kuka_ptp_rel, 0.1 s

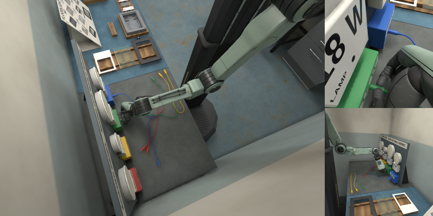R joints 82 15 76 -21 -73 108, 111 -599 37, 35 -39 -85, -94 -8 -34, 0, tips 23 42 129, 25 66 131, 8 54 76, -13 52 68. Torso joints 744. Base. Camera 431 -509 946, -35 15 -92, 24 97 7

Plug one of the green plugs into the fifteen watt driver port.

PTP_REL {A1 0.05, A2 -0.16, A3 0.22, A4 0.03, A5 -0.03, A6 -0.07}
SET_thumb({thumb_x -0.7, thumb_y -4.5, thumb_z 3.5})
SET_index({index_x -0.5, index_y 5.0, index_z 3.9})
